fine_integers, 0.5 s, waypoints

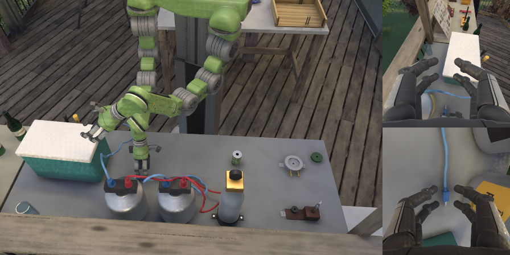R 576 32 859, 31 14 -94, 85 40 34, 30, tips 19 -23 147, 18 23 146, -18 23 147, -18 -23 147. L 666 -95 1193, 38 -70 -60, -88 -48 1, 30, tips 18 23 147, 18 -23 146, -18 -23 147, -18 23 147. Base. Camera 1093 540 2033, -56 -28 -78, -44 90 -1
57573,3190,85929,15677,24686,4307,3001,1855,-2304,14655,1842,2297,14649,-1842,2333,14658,-1842,-2328,14655,66621,-9477,119266,21221,-12496,10541,3014,1817,2290,14674,1842,-2325,14640,-1842,-2296,14676,-1842,2328,14667,0,0,0

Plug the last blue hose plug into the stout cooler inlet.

58833,3799,82329,16171,24530,3976,3063,1854,-2308,14688,1842,2270,14641,-1842,2382,14678,-1842,-2378,14711,66672,-9439,119254,21249,-12500,10514,3017,1818,2275,14671,1842,-2330,14683,-1842,-2313,14687,-1842,2344,14654,28,4,8
